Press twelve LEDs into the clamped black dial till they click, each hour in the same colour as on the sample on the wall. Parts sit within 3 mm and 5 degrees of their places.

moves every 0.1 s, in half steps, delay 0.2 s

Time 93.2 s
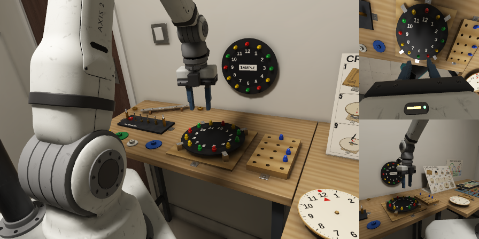C526 R505581428500600501595500469041e474462363

hold
hold
hold
hold
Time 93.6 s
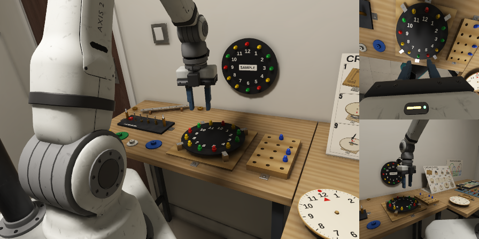C526 R505581427500600500595500469041e474462363

hold
hold
hold
hold
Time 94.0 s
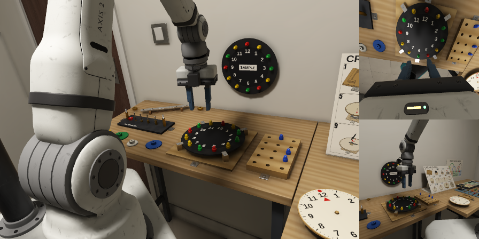C526 R505581427500600500595500469041e474462363

done
